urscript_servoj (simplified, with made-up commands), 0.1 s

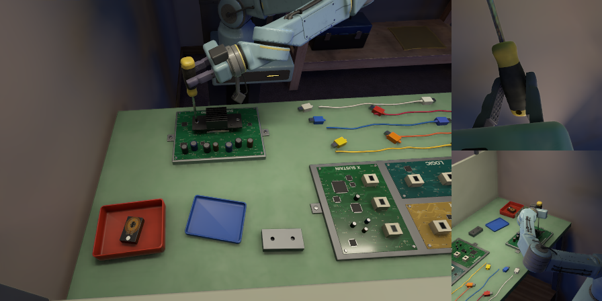R joints -55 69 -92 113 0 23 61, 560 -141 190, 24 -93 -26, 97 26 -1, 31. Torso joints 464. Camera 1055 -79 570, -61 1 -79, 5 100 -3
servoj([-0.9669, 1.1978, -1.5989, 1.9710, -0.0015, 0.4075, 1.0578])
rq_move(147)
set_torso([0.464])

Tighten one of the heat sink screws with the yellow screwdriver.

servoj([-0.8997, 1.2736, -1.6082, 1.8378, -0.0824, 0.7163, 1.0714])
rq_move(254)
